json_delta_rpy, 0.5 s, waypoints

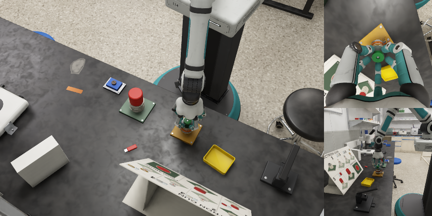R 478 235 89, 0 -1 -100, -12 99 -1, 40, tips 0 -28 147, 26 -9 146, 16 23 147, -16 23 146, -26 -9 146. Base. Camera 1033 536 1153, -43 -33 -84, -60 80 -1

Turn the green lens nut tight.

{"arm": {"position": {"x": 0.0, "y": -0.1, "z": 0.0}, "rotation": {"roll": 0.4, "pitch": 0.3, "yaw": 58.6}, "thumb": {"thumb_x": 0.0, "thumb_y": -0.1, "thumb_z": 0.0}, "index": {"index_x": -0.3, "index_y": 0.0, "index_z": -0.1}, "middle": {"middle_x": -0.1, "middle_y": -0.2, "middle_z": -0.1}, "ring": {"ring_x": 0.1, "ring_y": -0.1, "ring_z": 0.0}, "little": {"little_x": -0.7, "little_y": -0.3, "little_z": 0.1}}, "base": {"forward": 0.0, "left": 0.1, "turn_left": 0.0}}
